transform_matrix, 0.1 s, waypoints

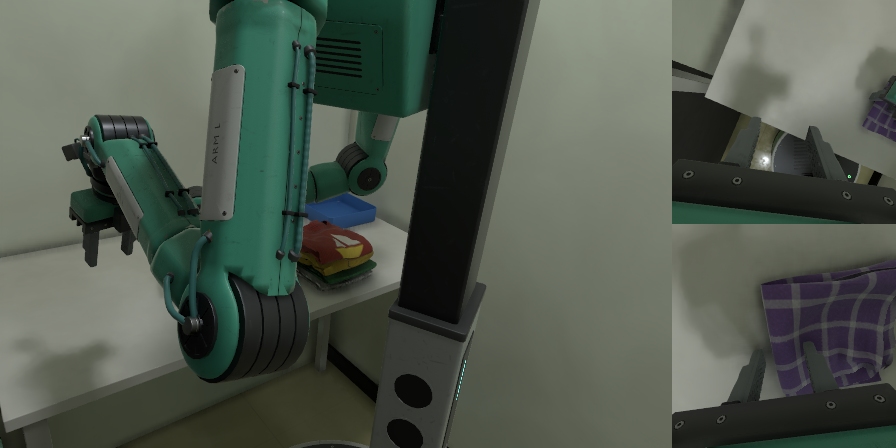R 400 -18 24, -3 -7 -100, -52 -85 8, 43. L 375 242 232, 31 -6 -95, -19 -98 0, 50. Base. Camera -238 712 603, 38 -84 -38, -89 -44 9
right matrix: 0.856 -0.515 -0.032 0.400 -0.516 -0.853 -0.071 -0.018 0.009 0.077 -0.997 0.024; gripper: 0.043
left matrix: 0.934 -0.185 0.305 0.375 -0.176 -0.983 -0.059 0.242 0.311 0.002 -0.950 0.232; gripper: 0.050
base: 0.000 0.000 0.000

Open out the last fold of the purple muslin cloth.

right matrix: 0.856 -0.515 -0.031 0.400 -0.516 -0.854 -0.070 -0.017 0.010 0.076 -0.997 0.020
left matrix: 0.930 -0.198 0.309 0.375 -0.186 -0.980 -0.069 0.242 0.316 0.007 -0.949 0.232
base: 0.000 0.000 0.001
